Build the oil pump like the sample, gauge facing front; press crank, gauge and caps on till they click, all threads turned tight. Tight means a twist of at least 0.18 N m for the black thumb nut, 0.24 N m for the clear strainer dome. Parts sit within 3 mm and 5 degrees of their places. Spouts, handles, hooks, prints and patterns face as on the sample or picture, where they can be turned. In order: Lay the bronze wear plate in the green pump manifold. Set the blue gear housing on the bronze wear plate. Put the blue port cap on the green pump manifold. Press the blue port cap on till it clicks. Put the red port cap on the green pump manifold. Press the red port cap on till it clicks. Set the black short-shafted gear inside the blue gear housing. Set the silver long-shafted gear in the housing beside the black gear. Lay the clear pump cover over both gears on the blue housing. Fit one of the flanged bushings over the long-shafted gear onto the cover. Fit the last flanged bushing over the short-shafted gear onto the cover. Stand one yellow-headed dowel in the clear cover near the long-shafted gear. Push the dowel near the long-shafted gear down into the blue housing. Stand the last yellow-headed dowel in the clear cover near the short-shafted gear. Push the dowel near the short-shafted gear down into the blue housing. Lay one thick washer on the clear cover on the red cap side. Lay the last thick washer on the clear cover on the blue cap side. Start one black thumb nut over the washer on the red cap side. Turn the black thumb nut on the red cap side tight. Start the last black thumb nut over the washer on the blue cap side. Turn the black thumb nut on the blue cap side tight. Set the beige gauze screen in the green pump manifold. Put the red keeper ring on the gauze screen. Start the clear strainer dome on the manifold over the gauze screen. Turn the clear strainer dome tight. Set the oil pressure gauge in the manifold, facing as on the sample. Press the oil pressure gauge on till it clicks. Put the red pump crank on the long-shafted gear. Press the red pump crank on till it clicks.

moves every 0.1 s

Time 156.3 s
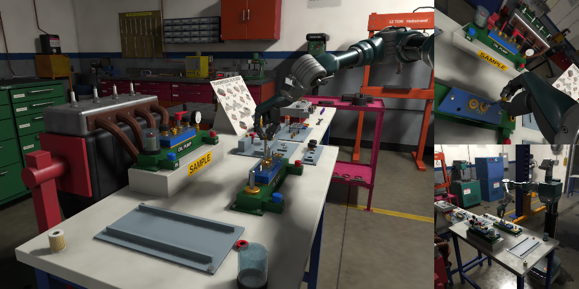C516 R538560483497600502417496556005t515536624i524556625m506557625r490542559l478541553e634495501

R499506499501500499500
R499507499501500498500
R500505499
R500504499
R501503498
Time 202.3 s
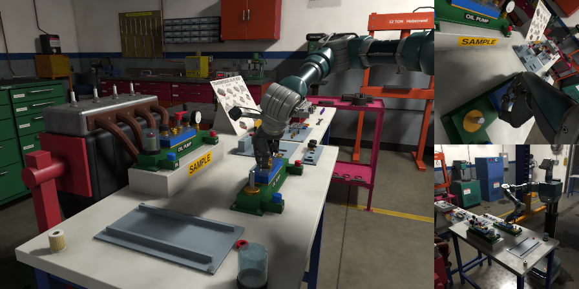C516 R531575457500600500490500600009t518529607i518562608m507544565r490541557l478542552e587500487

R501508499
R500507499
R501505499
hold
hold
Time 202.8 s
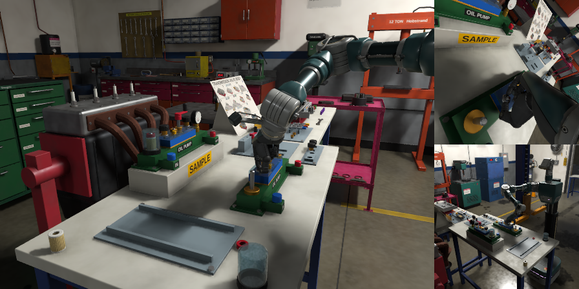C516 R531578457500600500490500600009t516529608i518562608m507544564r490542557l478542552e587502487

hold
Rt500502499i500497499
R501499498t500500501i500499500
Rt500499500i500501500
R500499499t500498500i500502500
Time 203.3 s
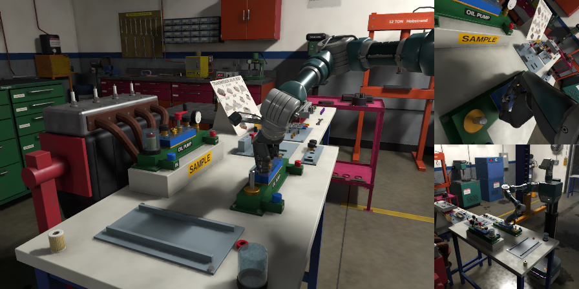C516 R531578457500600500490500600009t517529608i518562608m507544564r490542557l478542552e587502487

R500499499t500497500i500503500
R500497499t500494500i499507500m500499504r500499502l500499502
R500492498t500497499m500500506r501498504l501498505
R501486499m500500506r501497504
R502477502m500500505r500499505l500500503
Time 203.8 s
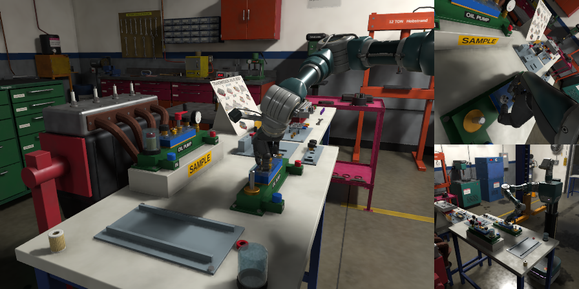C516 R531576457500600500490500600018t517524607i517569608m507543569r490541560l478540555e587500487

R504471505500499500500m499500504r500500504l500500502
R506471508l500500502
R507476510r500500502l501499502
R506483508m500500501l500500501
R505489505l500500501
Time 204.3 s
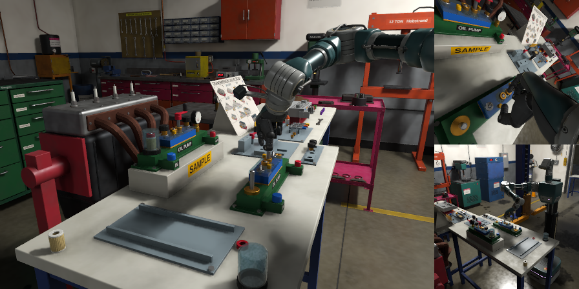C516 R534563461500600499489500599018t517524607i517570608m506544574r490540565l479539559e594494491

R503493501500499500500l500500501
R501496500
hold
hold
hold
Rt500500501i500501502m500500501
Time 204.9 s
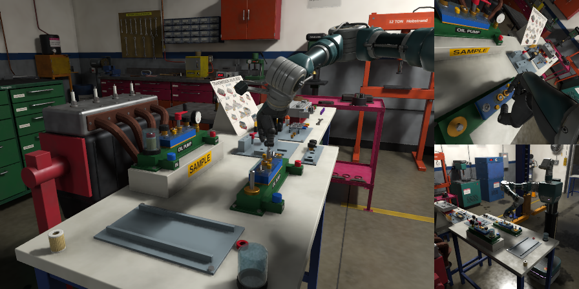C516 R534561462500600499488501599018t517524607i517570608m506543574r490540566l479539560e595493492

Rt501495508i500508510m500501511
R501499499t501482516i501522516m499514534
Rt500471515i504530513m499537546
Rt501471508i506525505m501557537
Rt499481501i506513500m501543518
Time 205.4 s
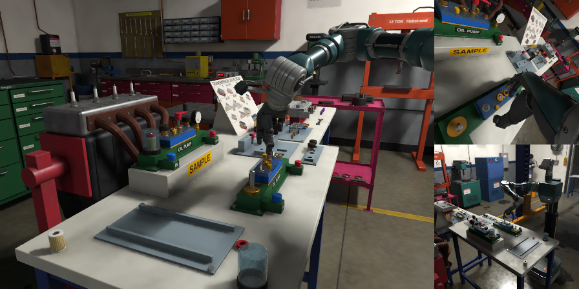C516 R534561462500600499488501599077t517497624i520601625m505577622r490540566l479539560e595493492

Rt498491499i504505499m501527502
Rm500512499
hold
Rt499503501i500499501m500499500
R504500503t500510501i500489501m500491500
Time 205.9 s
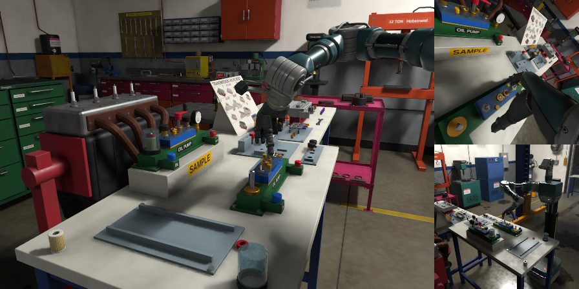C516 R534561462500600499488501599096t515488623i524606624m506605625r490540566l479539560e595493492

R508501510501499500500t500511501i500484501m500487500
R516503523501498500500t500512500m500487500
R524504536500497500500t499511500i500489500m500487500
R530505544500496500500t499512500i500488500m500488500e556500519
R531505547500496501500t500514500i500487500m500488500e559501515
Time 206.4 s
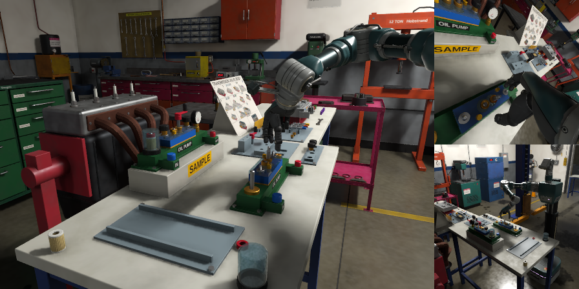C516 R542562474500600500485500599067t515505624i524587625m506587625r490540566l479539560e612493498

R530505547500496500500t500512500i500489500m500489500
R530505547500496500500t500509500i500495500m500495500
R531505547501496500500t500502500i500497500m500496500
R531505547501496500500t500502500
R531505547500495500500t501505499i499496499m500496499l500500499
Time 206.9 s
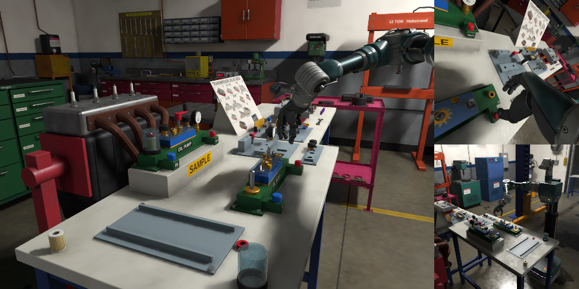C516 R557566499500600500477500597042t515518624i524574625m506575625r490540566l479539560e642497501

R531505547500495500500t500502500i500499500m500499500l501500500
R531505547501496501500t501508499i500496500m500497500l500500499
R531505547501496501500t500499501i500501501m501501501l500500501
R531505547501496500500t500498500
R531505547500496500500m500502500
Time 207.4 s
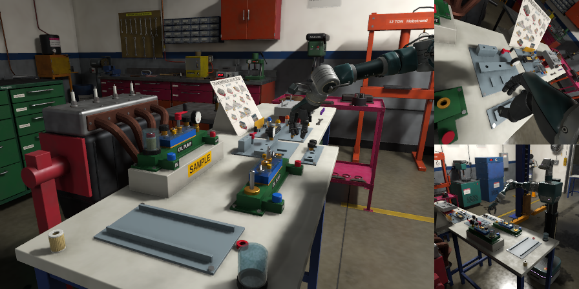C516 R575569527500600500469500595036t515522624i523572626m507573625r490540566l478539560e664501496

R530505547500496500500i500501500
R531505547501496500500
R530505547501496500500
R531505547501496501500
R529505544501496501500
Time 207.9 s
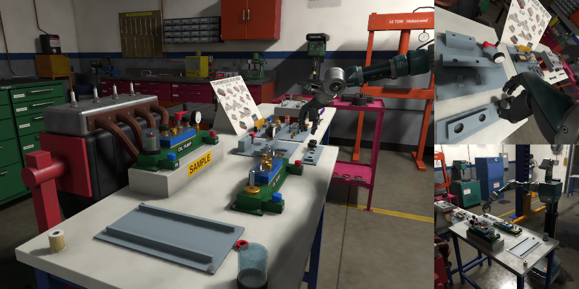C516 R591572553500600499462500592039t515520624i523573626m506574625r490540566l478539560e672502493

R526505539501496500500
R519507529500497500500
R512509517500498500500
R506509507501498500500
R502506501
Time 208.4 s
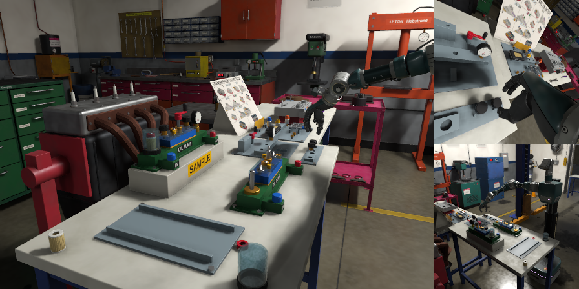C516 R599576566500600499457501590039t515520624i523573626m506574625r490540566l478539560e671502493

hold
hold
R500500498
hold
hold
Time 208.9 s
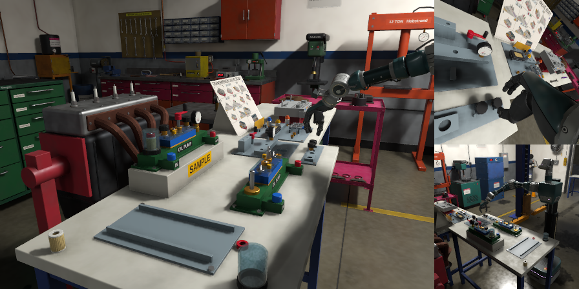C516 R599578567499600500457500590039t515520624i523573626m506574625r490540566l478539560e671502494

R501500498
R501505497
R501511497
R500516497500500499500
R500518498
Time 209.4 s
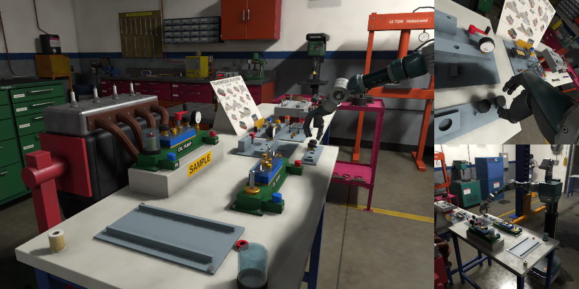C516 R599582566500600500456500590039t515520624i523573626m506574625r490540566l478539560e669502494

R501516498
R501511498
R501506498
R501503498
hold
